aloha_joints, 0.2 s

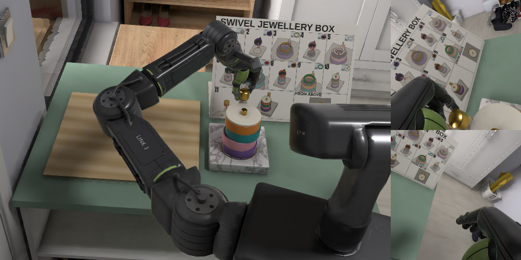R joints 125 45 -77 120 -86 100 -105, 381 -142 321, 0 0 -100, 100 0 0, 96, tips 15 -12 123, 21 106 124, 4 106 125, -13 107 122, -28 104 102. L joints 92 53 -75 88 86 -70 6, 573 253 177, 0 0 -100, -87 49 0, 16, tips 14 -26 124, 15 -70 125, 6 -44 66, -10 -41 59, -22 -41 52. Torso joints 320. Base. Camera -504 105 951, 74 19 -65, 30 -95 7
[1.600, 0.925, -1.304, 1.534, 1.509, -1.215, 0.099, 0.16, 0.014, -0.026, 0.124, 0.015, -0.070, 0.125, 0.006, -0.044, 0.066, -0.010, -0.041, 0.059, -0.022, -0.041, 0.052, 2.177, 0.789, -1.351, 2.093, -1.498, 1.751, -1.833, 1.00, 0.015, -0.012, 0.123, 0.021, 0.106, 0.124, 0.004, 0.106, 0.125, -0.013, 0.107, 0.122, -0.028, 0.104, 0.102, 0.320, 0.000, 0.000, 0.000]

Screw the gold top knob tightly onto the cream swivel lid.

[1.625, 0.908, -1.342, 1.657, 1.233, -1.314, 0.659, 0.16, 0.015, -0.025, 0.124, 0.015, -0.067, 0.125, 0.006, -0.044, 0.067, -0.009, -0.041, 0.060, -0.022, -0.041, 0.053, 2.176, 0.789, -1.352, 2.095, -1.500, 1.750, -1.832, 1.00, 0.015, -0.012, 0.123, 0.021, 0.106, 0.124, 0.004, 0.106, 0.125, -0.013, 0.107, 0.122, -0.028, 0.104, 0.102, 0.321, 0.000, 0.000, 0.000]
